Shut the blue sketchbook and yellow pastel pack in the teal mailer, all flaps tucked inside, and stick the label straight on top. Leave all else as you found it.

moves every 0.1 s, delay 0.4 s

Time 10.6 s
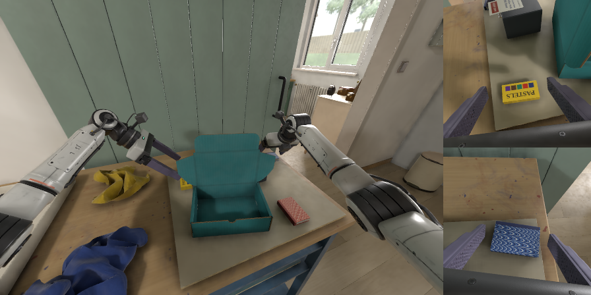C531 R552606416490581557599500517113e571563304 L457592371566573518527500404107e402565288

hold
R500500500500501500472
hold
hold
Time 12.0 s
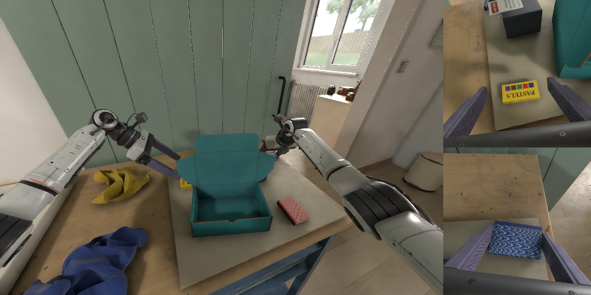C531 R552608416491581558599500516086e570564304 L457592371566573518527500404107e402565288

R509482453e536526478
R510485448
R510485448
R507487448
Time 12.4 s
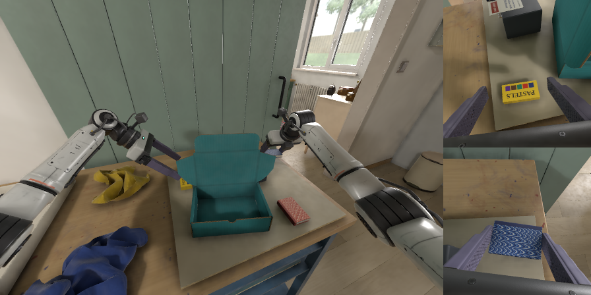C531 R553599410491581558599500516086e576566302 L457592371566573518527500404107e402565288

R504489447
R500493445499501500500e521512478
R496495445e518511479
R491497447499501501500e523499480
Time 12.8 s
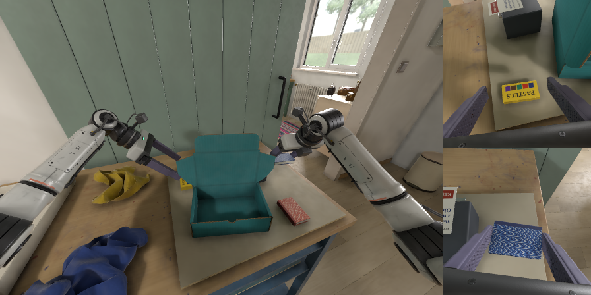C531 R558592388491580559599499517086e591576292 L457592371566573518527500404107e402565288

R485498449499502501500e524488485
R473499456e511486498
R460499466498501500500e498484513
R452500478498501500500e486480526
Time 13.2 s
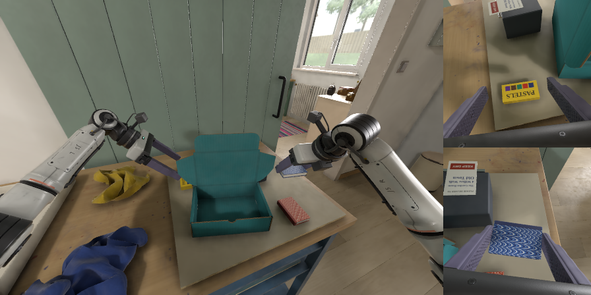C531 R557588364491580559599500516086e602581282 L457592371566573518527500404107e402565288

R448500486499501500500e477479532
R446500490499501501500e472477533
R447499491499501501500e468474532
R450499491e467473528
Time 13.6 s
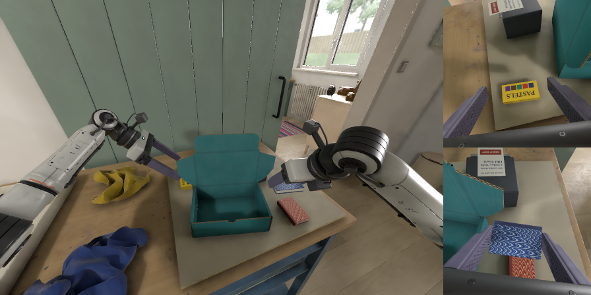C531 R544588347493580559599500513086e607575280 L457592371566573518527500404107e402565288

R455499491500501500500e469471524
R468500494e478475516
R481500497e489483508
R491500498e497492503
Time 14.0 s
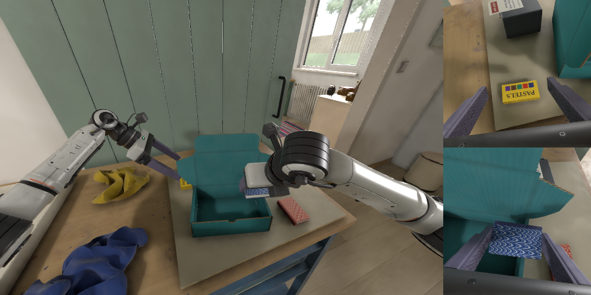C531 R520588342494581558599500511086e595565295 L457592371566573518527500404107e402565288

Re500497501
hold
hold
hold
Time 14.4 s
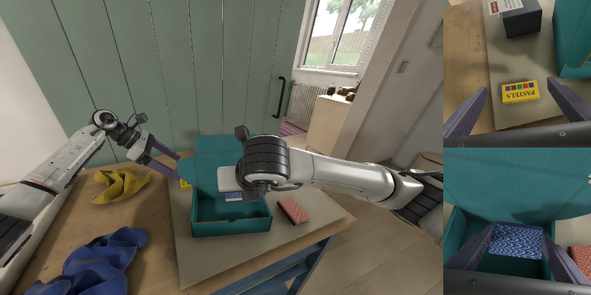C531 R508588340495581559600499510086e584555302 L457592371566573518527500404107e402565288

hold
R500504500
R500509500
R500518500
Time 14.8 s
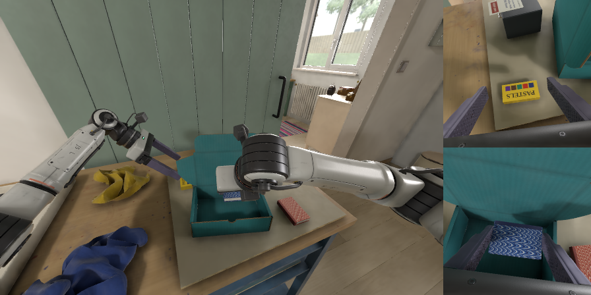C531 R508587340494581559599500510086e584553302 L457592371566573518527500404107e402565288

R500525500
R500532500
R500534500
R500526500
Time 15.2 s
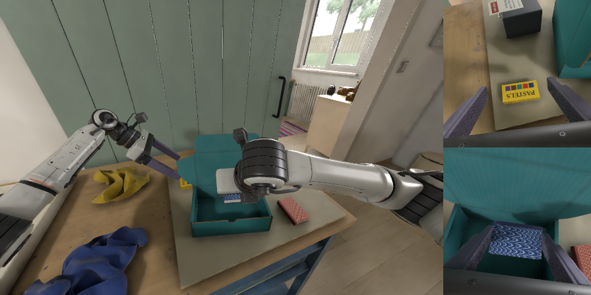C531 R508590340494581559599500510086e584554302 L457592371566573518527500404107e402565288

R500515500
R500507500
R500504500500500500508
hold
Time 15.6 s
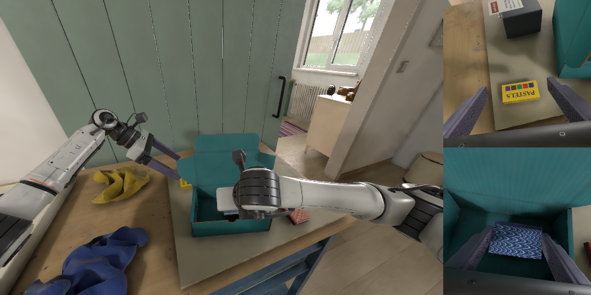C531 R508604340494581558599500510086e586561300 L457592371566573518527500404107e402565288

R500501500
hold
hold
hold
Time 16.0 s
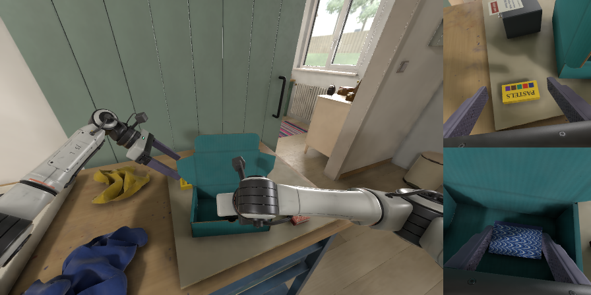C531 R508607340494581559599500510086e586564299 L457592371566573518527500404107e402565288

R500494500 L501504500
R500487500 L503508500
R499476500 L505515501500499501500
R500465500500499500460 L507521503
R503458500500495501460 L509525503500499500500
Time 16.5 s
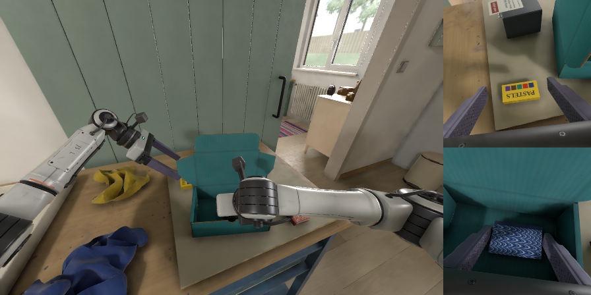C531 R508607340494581558599500510094e586564299 L457592371566573518527500404107e402565288

R506457502501491501460 L510526502
R508467503501487501500 L508520502
R510478503501485501460 L504513501
R511485503501484501466 L502506501
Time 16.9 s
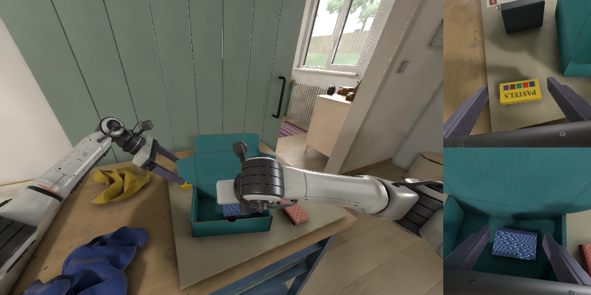C531 R508595340493581558599500512094e585559301 L460599372565573519528500404107e403568288

R511487503501483502500 L502503500500500500474
R510488502501483502500 L501502500
R510488502501483501500
R510488502502485501500
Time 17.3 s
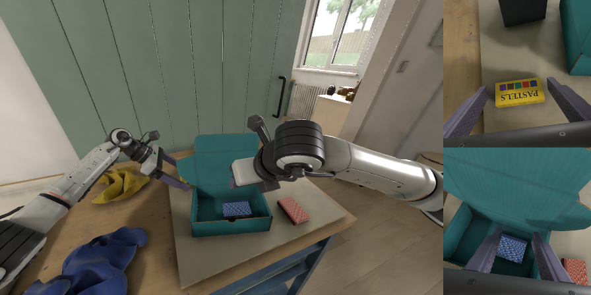C531 R512582341480580557595501532054e594552298 L462607373565573519528500404107e405572287

R509490502502487502500
R506493501501491501500
R504496500500494500500
hold
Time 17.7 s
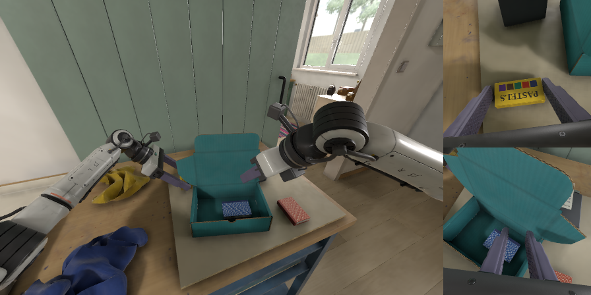C531 R516576342464578551584502555030e606552290 L463608373565573519528500404083e405572287

R500500500
hold
hold
R502499500500498500500 L500495500
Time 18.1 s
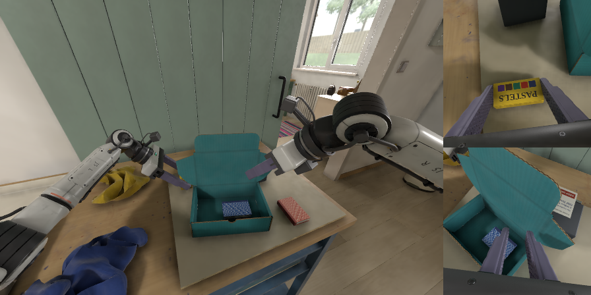C531 R519573342457577547576503565030e612552285 L463608373565573519528500404083e405572287

R503497500500495501500e505496495 L500488499
R506494501501491501500 L497479493500496500500
R509490501501488501500 L494475485500491500500e479507485
R510488501501485501500 L490479477500486500500
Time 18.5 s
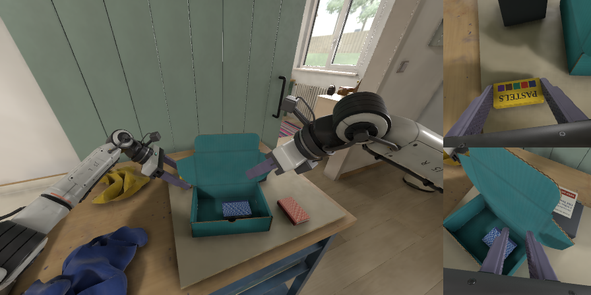C531 R519573342457577547576503565030e612552285 L463608373565573519528500404083e405572287

R511488502501483501500 L489484472500483500500
R512488502501483501500 L489487469500482499500
R512488503502483502500 L492487468500482499500
R512488505502482502500 L497487469499482499500
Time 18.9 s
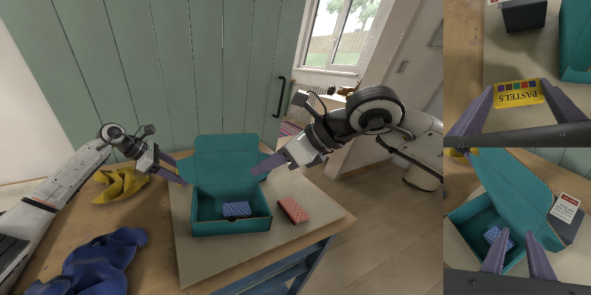C531 R522570343449576540565503576030e615550282 L461599368563573526537500407083e400573284

R512490507501482501500 L504488470499482499500
R510491510502482501500 L513489472499482500500
R509493511502483501500 L522490473499482500500
R509494513502483501500 L530493476500482499500e519508515
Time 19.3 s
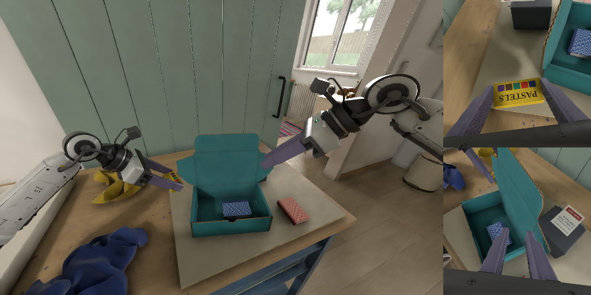C531 R527565344438574527543503590030e617551280 L456593355553573543562501421083e386577270

R509495515502483501500 L535496479500482499500
R507497515501484501500 L538498486499482499500
R506499513501486501500 L540498492499481500500e548496539
R505499509501490501500 L541499497500481500500e547482540
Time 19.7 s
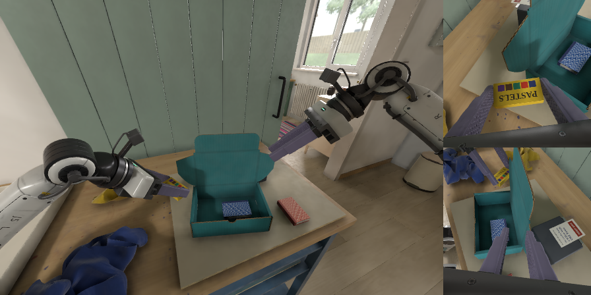C531 R532561348432572511517501599030e612550285 L463588342539573556581501442083e384577267

R503499506501495500500 L541499501500482500500e546471538
R501500503501498499500 L541500504499482499500e549464534
L540500505499482499500e552464527
L538500504500483499500e551465520
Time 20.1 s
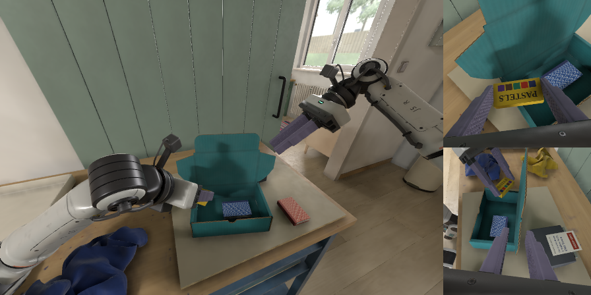C531 R535559354429570495493500600030e603547293 L481587337522573564594500467083e401579280

R500500500 L533500503500485499500e547469513
L524499503500489500500e536480506
L515499502500494500500e522488502
L507500500500497499500
